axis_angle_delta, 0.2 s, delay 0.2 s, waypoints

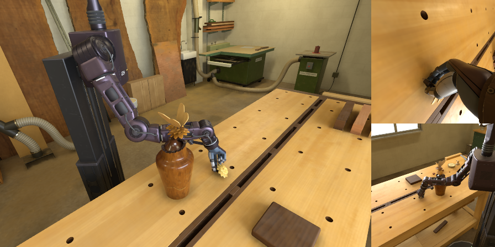R 516 -219 20, 5 -50 -87, 52 75 -41, 13, tips 13 25 105, 20 50 106, 5 52 105, -8 34 55, -18 33 49. Camera 413 -886 607, -3 88 -47, 100 1 -4

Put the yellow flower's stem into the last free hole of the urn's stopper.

position: 0.0 0.2 0.6; rotation: 0.40 0.68 0.62 0.1; gripper: 0.0; thumb: 0.2 1.9 -0.7; index: -0.2 -0.9 -0.3; middle: -0.1 -0.9 -0.4; ring: 0.0 0.0 -0.3; little: 0.1 0.0 -0.2
